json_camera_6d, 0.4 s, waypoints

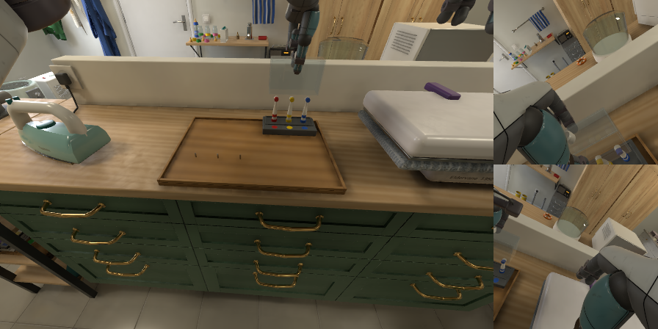R 349 -231 306, 0 76 65, 31 -61 73, 119, tips 21 -14 152, 30 130 154, 6 130 155. L 133 -274 532, 0 76 64, -4 64 -76, 25, tips 21 -26 153, 22 -87 155, 9 -55 79. Camera 341, 0 -76 -65
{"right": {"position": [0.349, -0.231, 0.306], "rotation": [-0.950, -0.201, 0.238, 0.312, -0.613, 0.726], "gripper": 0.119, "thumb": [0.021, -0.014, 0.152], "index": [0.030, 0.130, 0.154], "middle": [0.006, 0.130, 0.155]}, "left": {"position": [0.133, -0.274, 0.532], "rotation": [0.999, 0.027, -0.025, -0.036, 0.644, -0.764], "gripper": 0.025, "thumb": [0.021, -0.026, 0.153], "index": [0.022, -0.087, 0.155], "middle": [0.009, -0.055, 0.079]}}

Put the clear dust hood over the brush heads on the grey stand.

{"right": {"position": [0.349, -0.231, 0.306], "rotation": [-0.950, -0.201, 0.238, 0.312, -0.613, 0.726], "gripper": 0.119, "thumb": [0.021, -0.014, 0.152], "index": [0.030, 0.130, 0.154], "middle": [0.006, 0.130, 0.155]}, "left": {"position": [0.133, -0.242, 0.560], "rotation": [0.999, 0.027, -0.025, -0.036, 0.646, -0.762], "gripper": 0.010, "thumb": [0.022, -0.036, 0.151], "index": [0.024, -0.078, 0.153], "middle": [0.009, -0.055, 0.079]}}
